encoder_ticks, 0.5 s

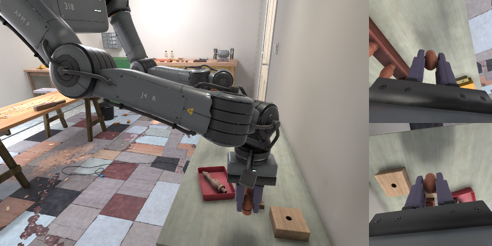R joints 41 10 -7 42 -53 -75 -43, 609 -263 764, 2 0 -100, -100 -8 -2, 25. L joints 19 -6 -22 73 29 -93 47, 517 99 765, 0 0 -100, -80 59 0, 25. Torso joints 771. Base. Camera 570 -662 1123, -23 90 -38, 97 24 -3
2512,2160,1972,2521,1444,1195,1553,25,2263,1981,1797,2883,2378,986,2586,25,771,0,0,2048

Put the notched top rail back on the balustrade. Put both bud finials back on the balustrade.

2491,2069,2168,2737,1165,982,1336,0,2393,2068,1685,2926,2656,785,3025,0,771,0,0,2048
